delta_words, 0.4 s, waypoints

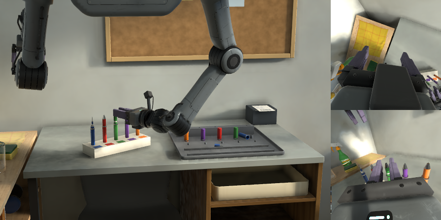R -182 426 1785, -80 -3 59, 59 0 81, 22. L -547 253 1868, -24 90 37, 94 12 30, 94. Base. Camera 579, 0 23 97, 100 0 0

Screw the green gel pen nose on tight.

R right 14 up 20 near 12 tipnear 3 ccw 5 tipright 4 L right 0 tipaway 0 B500500500
